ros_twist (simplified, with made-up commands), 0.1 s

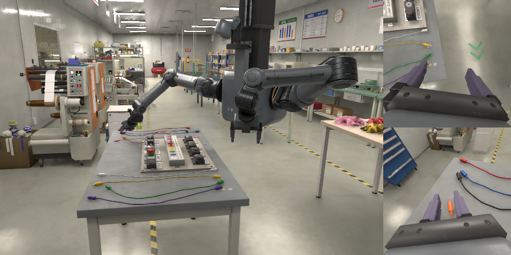R 227 -907 891, -2 -83 -55, -100 2 0, 33. L 307 182 1068, -41 -28 -87, -57 82 0, 94. Base. Camera 1284 850 1408, -68 -69 -24, -71 70 1

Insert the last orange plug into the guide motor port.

right_twist: {linear: {x: 0.001, y: -0.001, z: -0.082}, angular: {x: -0.04, y: 0.01, z: 0.00}}
right_gripper: {position: 0.033}
left_twist: {linear: {x: 0.000, y: 0.000, z: 0.000}, angular: {x: 0.00, y: 0.00, z: 0.00}}
left_gripper: {position: 0.094}
cmd_vel: {linear: {x: 0.000, y: 0.000}, angular: {z: 0.00}}
